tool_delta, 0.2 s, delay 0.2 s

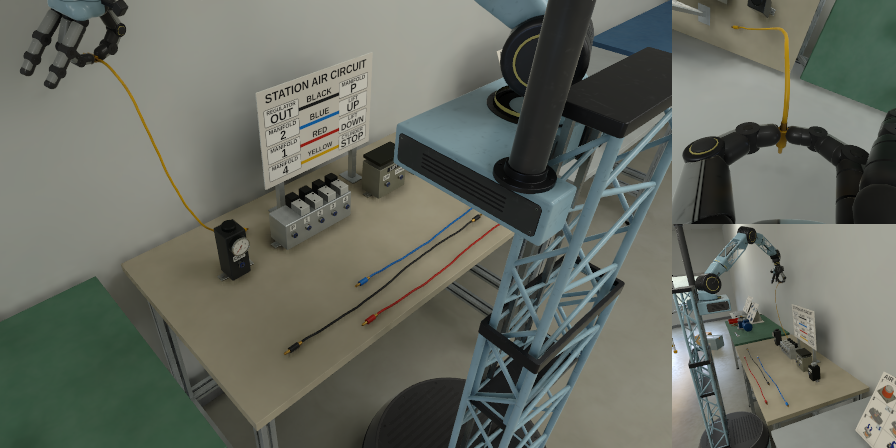R -495 418 1047, -15 98 8, -50 -1 -87, 5, tips 0 -16 157, 30 124 157, 0 12 159, -30 127 155. Base. Camera 1008, 0 63 78, 100 0 0

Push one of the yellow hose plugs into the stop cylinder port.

R497493453503500519495t500516490i500501499m500475483r500500500
